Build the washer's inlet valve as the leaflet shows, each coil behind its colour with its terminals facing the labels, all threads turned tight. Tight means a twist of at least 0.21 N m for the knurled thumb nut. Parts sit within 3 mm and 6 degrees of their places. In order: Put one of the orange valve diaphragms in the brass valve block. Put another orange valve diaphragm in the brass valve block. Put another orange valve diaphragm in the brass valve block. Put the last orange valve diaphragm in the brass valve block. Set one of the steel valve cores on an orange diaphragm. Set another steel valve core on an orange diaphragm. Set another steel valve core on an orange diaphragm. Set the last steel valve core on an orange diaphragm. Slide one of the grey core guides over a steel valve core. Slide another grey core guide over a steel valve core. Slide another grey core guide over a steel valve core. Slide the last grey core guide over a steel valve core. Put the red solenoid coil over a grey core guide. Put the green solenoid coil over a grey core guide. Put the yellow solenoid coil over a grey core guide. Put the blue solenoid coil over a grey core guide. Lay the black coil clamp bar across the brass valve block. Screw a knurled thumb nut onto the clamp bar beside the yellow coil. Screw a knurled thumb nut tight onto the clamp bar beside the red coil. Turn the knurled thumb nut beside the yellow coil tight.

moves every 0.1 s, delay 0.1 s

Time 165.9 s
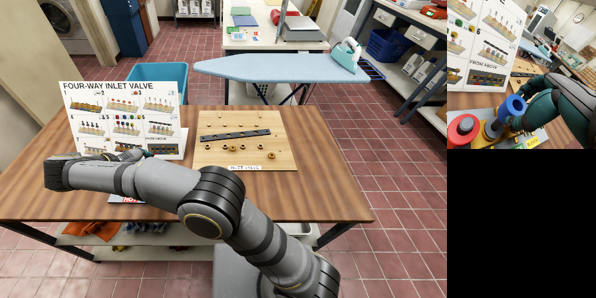C549 R434620337498596527570482569035t513514604i520563605m505562605e493569282

Rt501515497m500493498
Rt501515497i500493499
Rt501516497
hold
R501500501499502500500
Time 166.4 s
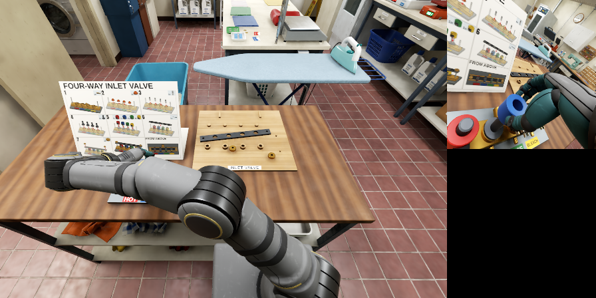C549 R434620337498596527570482569035t513515604i520563605m505562605e493568282

R500501501496505500500
R500504501495506500500
R500507501
R501511501
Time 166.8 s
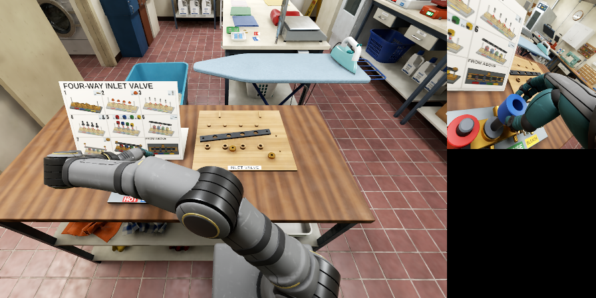C549 R434620337499597524573484567035t513515604i521563605m505562605e492570283

R501516501t501515497
R501521500500501500500
R501524500
R501525500
